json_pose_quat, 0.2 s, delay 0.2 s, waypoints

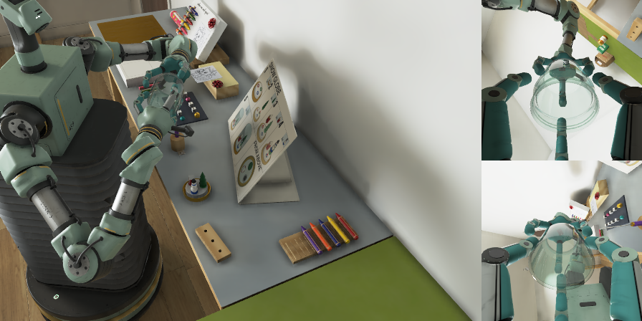R 391 -27 299, 1 100 0, -63 0 -78, 82, tips 0 -49 146, 43 24 146, -43 24 146. L 392 18 305, 0 -100 0, 34 0 -94, 105, tips 0 61 146, 52 -30 147, -52 -30 146. Base. Camera 661 -970 959, -4 73 -68, 100 8 3
{"right": {"position": [0.391, -0.027, 0.299], "rotation": [0.668, -0.666, 0.237, 0.233], "gripper": 0.082, "thumb": [0.000, -0.049, 0.146], "index": [0.043, 0.024, 0.146], "middle": [-0.043, 0.024, 0.146]}, "left": {"position": [0.392, 0.018, 0.305], "rotation": [0.123, 0.122, 0.695, -0.698], "gripper": 0.105, "thumb": [0.000, 0.061, 0.146], "index": [0.052, -0.030, 0.147], "middle": [-0.052, -0.030, 0.146]}, "base": [0.000, 0.000, 0.000]}

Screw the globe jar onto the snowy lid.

{"right": {"position": [0.393, -0.042, 0.298], "rotation": [0.666, -0.667, 0.237, 0.234], "gripper": 0.067, "thumb": [0.000, -0.026, 0.142], "index": [0.006, 0.006, 0.134], "middle": [-0.007, 0.005, 0.135]}, "left": {"position": [0.391, 0.066, 0.306], "rotation": [0.123, 0.121, 0.695, -0.698], "gripper": 0.106, "middle": [-0.053, -0.031, 0.146]}}
